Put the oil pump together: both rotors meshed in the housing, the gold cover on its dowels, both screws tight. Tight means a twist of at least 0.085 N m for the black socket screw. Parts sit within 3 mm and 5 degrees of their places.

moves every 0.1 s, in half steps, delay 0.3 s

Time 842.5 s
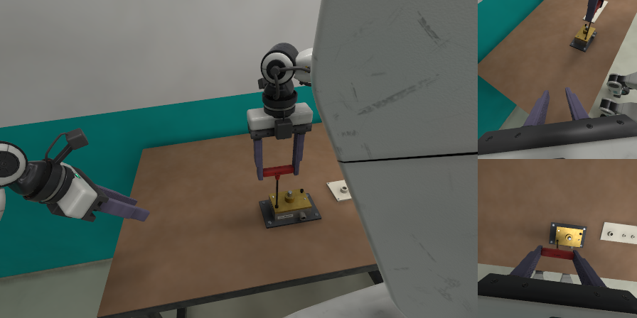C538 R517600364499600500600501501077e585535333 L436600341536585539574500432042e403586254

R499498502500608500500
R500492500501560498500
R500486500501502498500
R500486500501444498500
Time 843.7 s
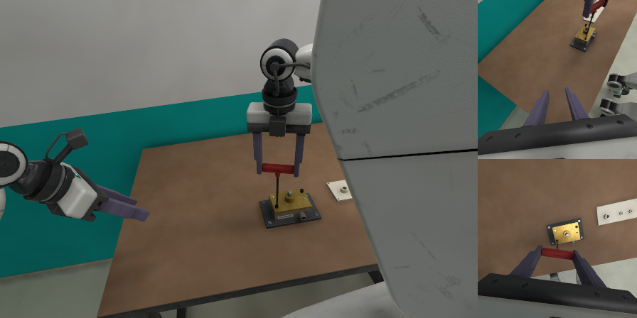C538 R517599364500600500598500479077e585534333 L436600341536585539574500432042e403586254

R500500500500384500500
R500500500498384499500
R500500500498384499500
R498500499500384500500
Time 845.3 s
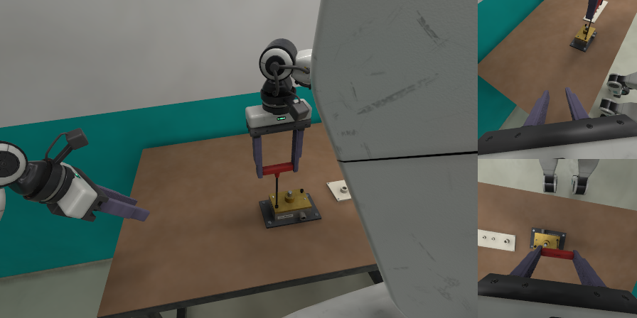C538 R516598364500600500404500473077e585546337 L437600341536585539574500432042e403586254

R499504498
R500508500
R500508500500500500500
R500506500
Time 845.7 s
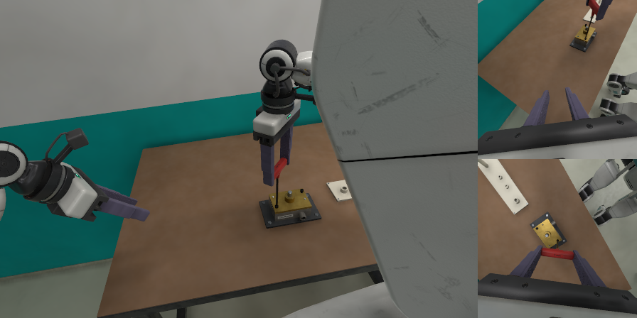C538 R516599364500600501446501416077e585548338 L437600341536585539574500432042e403586254

hold
hold
R500500500500550500500e501490498
R500500500500598500500
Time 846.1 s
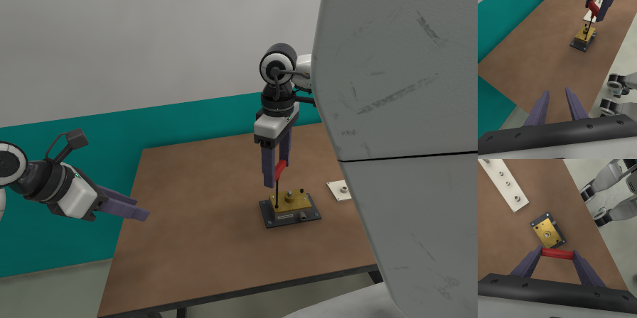C538 R516600364500600501448501415077e585549338 L436600341536585539574500432042e403586254

R500500500500616500500
R499500502500616500500
R499500502500616500500
R500500500500618500500
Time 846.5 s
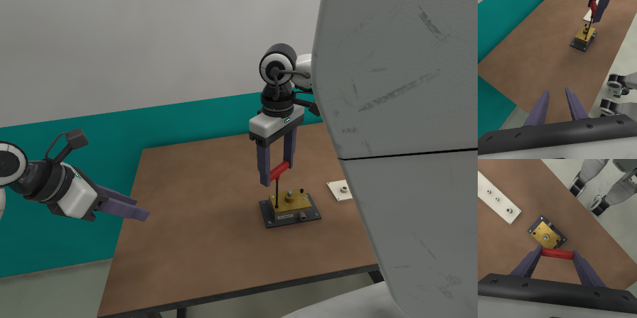C538 R516600364500600501428501431077e585547338 L437600341536585539574500432042e403586254

R500500500500618500500e502484494
R500500500500618500500
R500500500500618500500
R500500500500618500500
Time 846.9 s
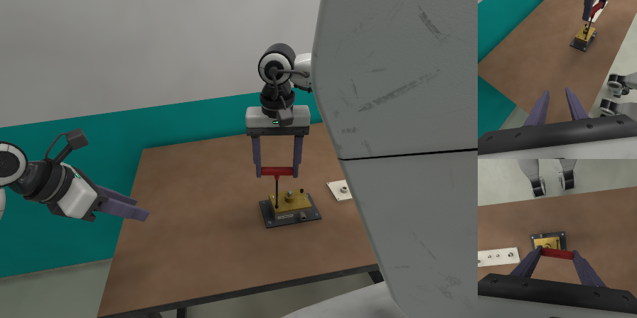C538 R516600364501600500403501523077e585546337 L436600341536585539574500432042e403586254

R500500500501618502500
R500500500501618502500
R500500500499618502500
R500500500500618500500e500482494
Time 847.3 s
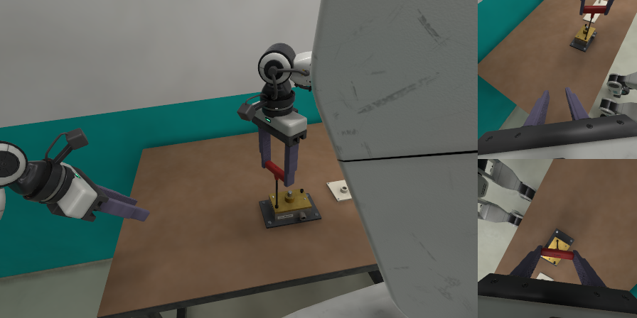C538 R516600364501600499457501590077e585543336 L436600341536585539574500432042e403586254

R500500500500616500500
R500500500502616501500
R500500500502618501500
R500500500500618500500
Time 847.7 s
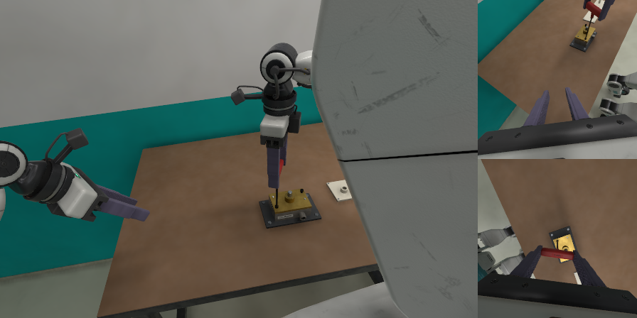C538 R517600364500600499543501590077e585540335 L437600341536585539574500432042e403586254

R499500502500618500500
R500500500502618501500e497474489
R500500500502618501500
R500500500502618501500
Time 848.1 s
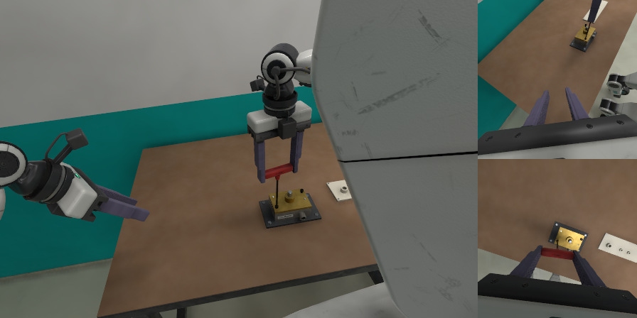C538 R517601364499600499597501524077e586537334 L436600341536585539574500432042e403586254

R498500501500618500500
R498498501501608498500
R499492502501560498500
R500486500502504501500
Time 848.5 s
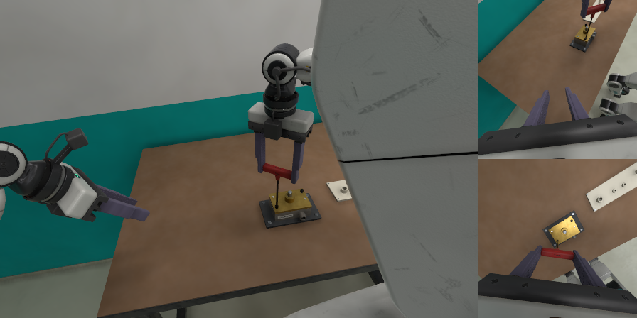C538 R517601364499600500579501439077e586532332 L436600341536585539574500432042e403586254

R502488501502446501500
R502496501500404500500
R500500500498388499500
R500500500500386500500
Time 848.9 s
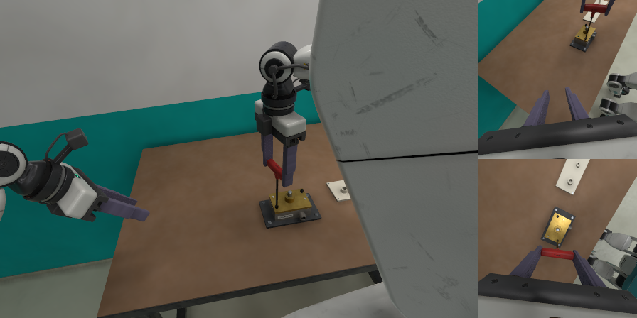C538 R516599364500600501544501410077e584529330 L436600341536585539574500432042e403586254

R502500501500384500500e502514507
R502500501500384500500
R500500500500384500500
R499500502500384500500
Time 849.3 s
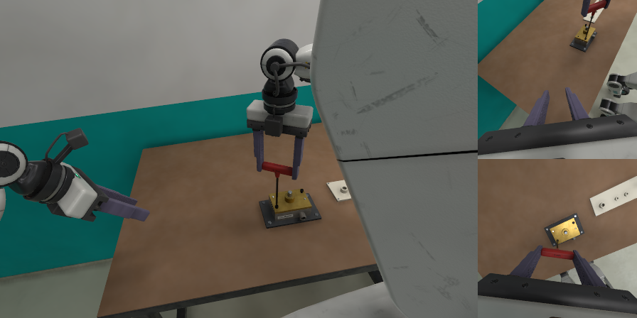C538 R517599364499600500591501458077e585534332 L436600341536585539574500432042e403586254

R499500502500384500500
R498500499500384500500
R500500500500384500500
R498500499500384500500
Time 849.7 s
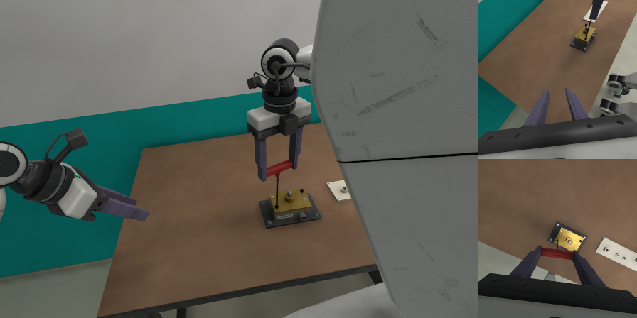C538 R517599364499600499590501543077e586537334 L436600341536585539574500432042e403586254

R500502500500384500500e497508503
R500500500500384500500
R498500499500384500500
R498500499500384500500
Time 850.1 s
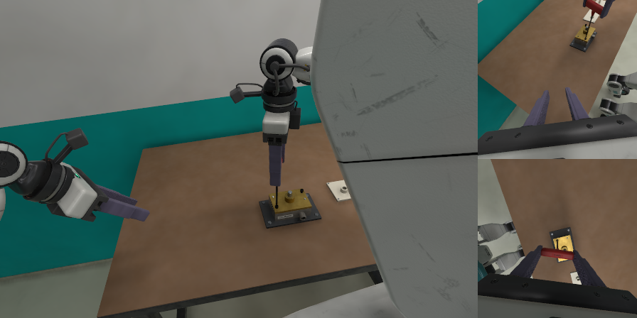C538 R517599364500600499514501599077e585541336 L436600341536585539574500432042e403586254

R500500500500384500500
R500500500500382500500
R500500500501382498500
R500500500501384498500
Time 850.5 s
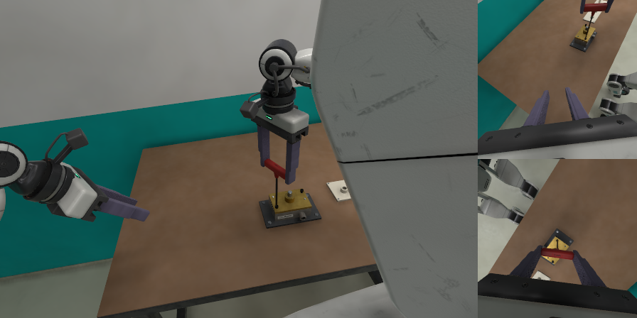C538 R516599364500600500432501574077e585543336 L436600341536585539574500432042e403586254

R499500498500384500500
R501500498500384500500e501504502
R500500500500384500500
R500500500500392500500
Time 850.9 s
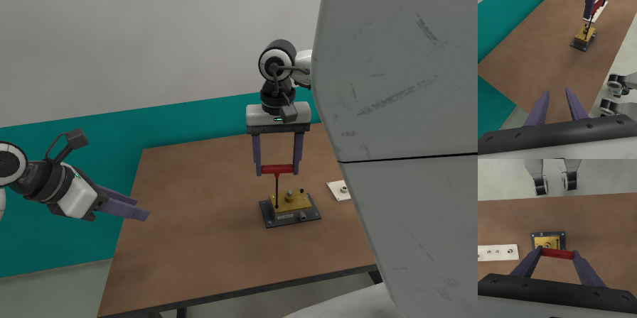C538 R516599364501600500400501494077e585546337 L436600341536585539574500432042e403586254

R500504500500432500500
R500506500500476500500
R500508500
R500508500
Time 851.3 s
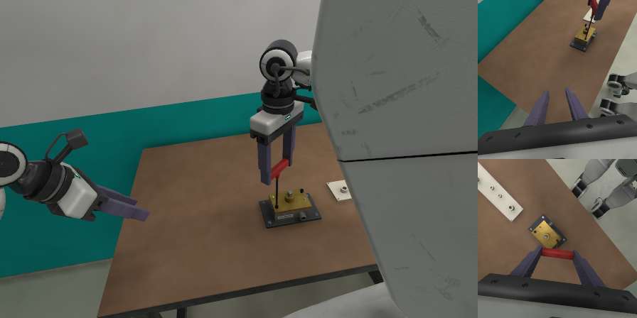C538 R516599364500600501432500427077e585547338 L436600341536585539574500432042e403586254

R500504500500500500500
hold
R500500500
hold
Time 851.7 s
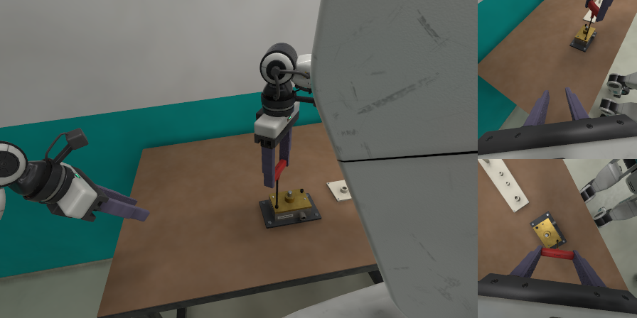C538 R516600364500600500448500415077e585548338 L436600341536585539574500432042e403586254

R500500500500508500500
R500500500500546500500
R500500500500588500500
R500500500500608500500
R500500500500612500500e499484496
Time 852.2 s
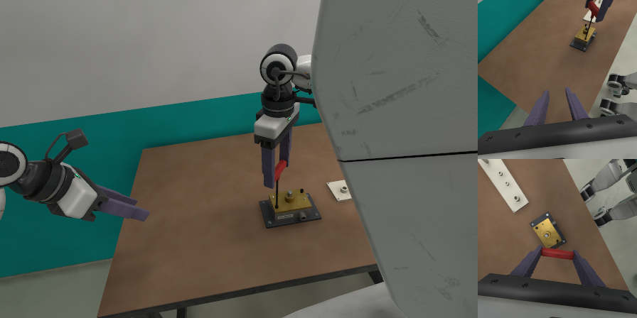C538 R516601364500600500446500416077e585549338 L436600341536585539574500432042e403586254

R499500502500612500500
R499500502500612500500
R500500500500612500500
R500500500502612501500
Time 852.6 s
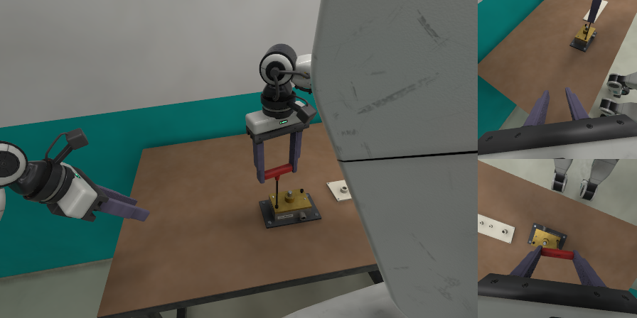C538 R516601364500600500403501475077e585546337 L436600341536585539574500432042e403586254

R500500500500612500500
R499500502499614502500
R500500500502612501500
R500500500502612501500
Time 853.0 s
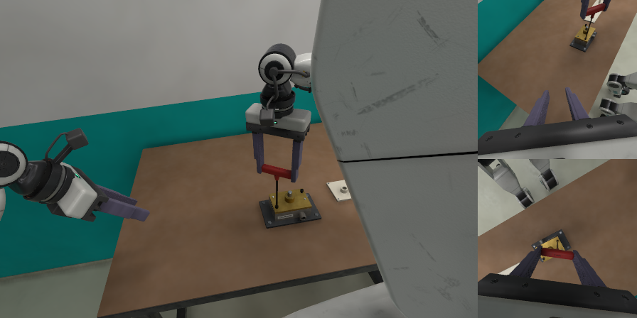C538 R516601364501600500412501547077e585544337 L436600341536585539574500432042e403586254

R500500500501612502500e503484497
R499500502499612502500
R499500502500612500500
R500500500502614501500
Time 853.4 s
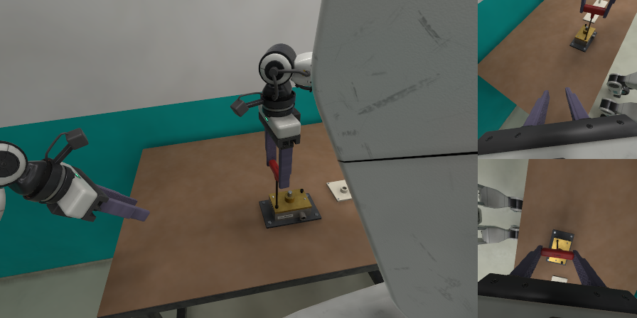C538 R517601364501600500477501597077e585543336 L437600341536585539574500432042e403586254

R500500500502614501500
R500500500502612501500e502480492
R500500500502612501500
R500500500502612501500
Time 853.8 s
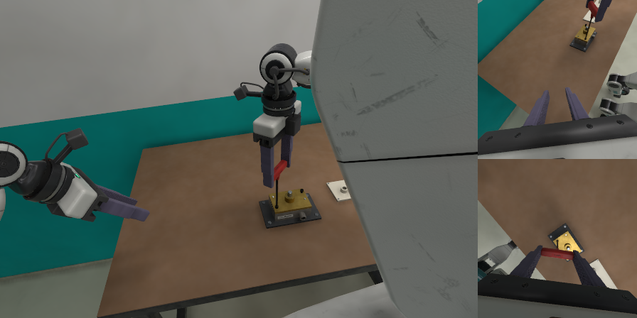C538 R517601364500600499567501574077e586540335 L436600341536585539574500432042e403586254

R499500502500612500500
R499500502500612500500
R498500499502612501500e492476490
R500500500502614501500
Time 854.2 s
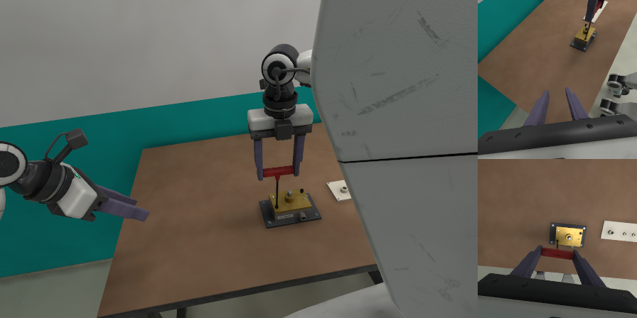C538 R517601364499600500600501499077e586536334 L436600341536585539574500432042e403586254

R499500502500614500500
R499500502500608500500
R498500499500588500500
R498500499502566499500
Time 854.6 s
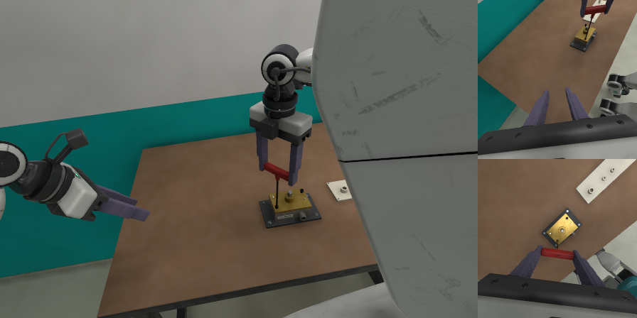C538 R517601364499600500565501424077e585532331 L437600341536585539574500432042e403586254

R500500500500546500500
R499500502500532500500
R499500502500518500500
R500500500
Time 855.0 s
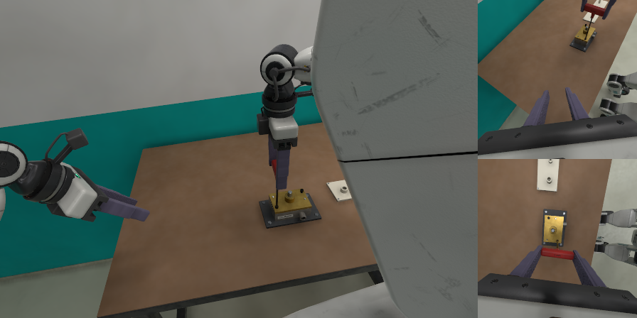C538 R516601364500600501503501400077e584529330 L437600341536585539574500432042e403586254

hold
R500500500502502501500
hold
R500500500500502500500
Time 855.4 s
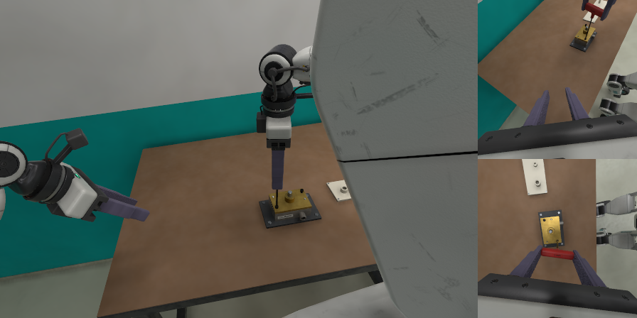C538 R516601364500600500489500401077e583528329 L436600341536585539574500432042e403586254

hold
R500498500
R500492500500494500500
R500486500500482500500
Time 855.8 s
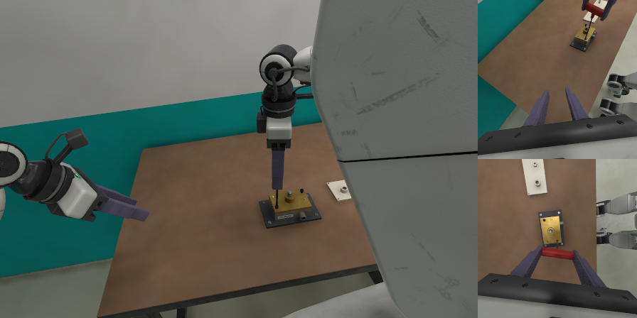C538 R516601364500600501488501401077e583528329 L436600341536585539574500432042e403586254

R500484500500450500500
R500492500502418501500
R502502501500406500500
R502502501500404500500
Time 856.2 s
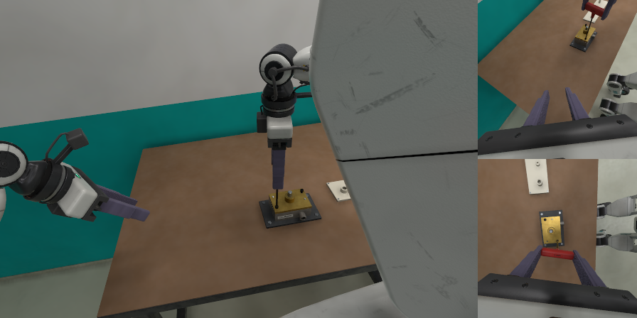C538 R516601364500600500492500400077e583528329 L436600341536585539574500432042e403586254

R500502500500404500500e502512507
R500502500500410500500
R500502500500444500500
R500506500500480500500
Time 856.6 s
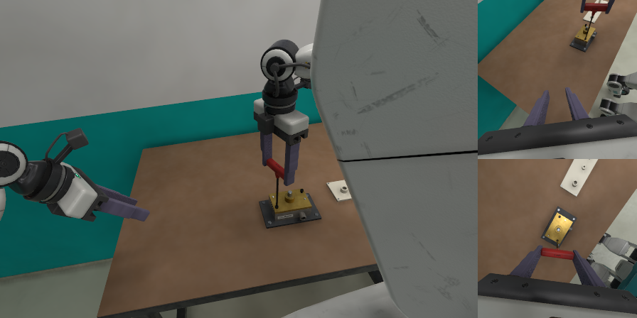C538 R517599364499600500549501413077e585531331 L437600341536585539574500432042e403586254

R500508500
R500508500
hold
R500502500
